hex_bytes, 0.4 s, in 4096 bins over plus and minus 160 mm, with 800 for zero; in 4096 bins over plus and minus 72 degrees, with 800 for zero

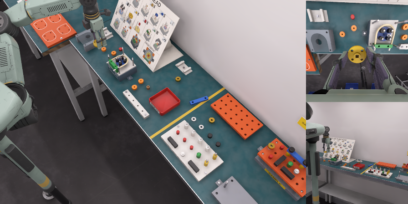R -281 989 1012, 0 100 0, 59 0 -80, 50. Base. Camera 1144, -2 83 56, 100 3 0

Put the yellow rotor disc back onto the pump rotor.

95CBFD7DF800800800AA5800800800
